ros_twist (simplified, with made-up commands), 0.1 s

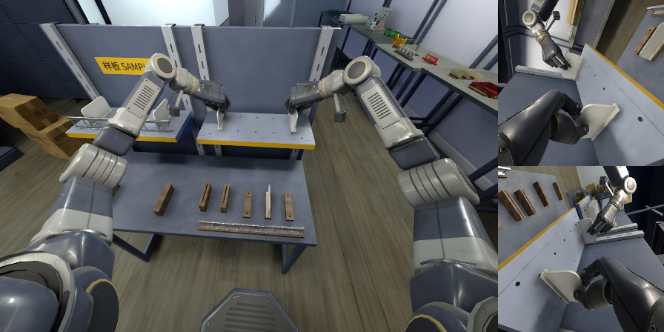R 713 -113 354, 59 7 -81, 1 100 9, 0, tips 15 38 124, 24 52 126, 6 54 125, -10 43 56, -22 42 51. L 710 164 345, 57 -8 -82, 0 100 -9, 0, tips 15 -37 124, 23 -51 126, 6 -53 125, -10 -42 56, -22 -42 51. Base. Camera 114 7 685, 67 6 -74, 8 -100 0

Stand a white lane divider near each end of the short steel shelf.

right_twist: {linear: {x: 0.000, y: 0.000, z: 0.000}, angular: {x: 0.00, y: 0.00, z: 0.00}}
right_gripper: {position: 0.000}
right_thumb: {thumb_x: 0.000, thumb_y: 0.000, thumb_z: 0.000}
right_index: {index_x: 0.000, index_y: 0.000, index_z: 0.000}
right_middle: {middle_x: 0.000, middle_y: 0.000, middle_z: 0.000}
right_ring: {ring_x: 0.000, ring_y: 0.000, ring_z: 0.000}
right_little: {little_x: 0.000, little_y: 0.000, little_z: 0.000}
left_twist: {linear: {x: -0.009, y: -0.006, z: -0.041}, angular: {x: 0.00, y: 0.00, z: 0.00}}
left_gripper: {position: 0.000}
left_thumb: {thumb_x: 0.000, thumb_y: 0.000, thumb_z: 0.000}
left_index: {index_x: 0.000, index_y: 0.000, index_z: 0.000}
left_middle: {middle_x: 0.000, middle_y: 0.000, middle_z: 0.000}
left_ring: {ring_x: 0.000, ring_y: 0.000, ring_z: 0.000}
left_little: {little_x: 0.000, little_y: 0.000, little_z: 0.000}
cmd_vel: {linear: {x: 0.000, y: 0.000}, angular: {z: 0.00}}
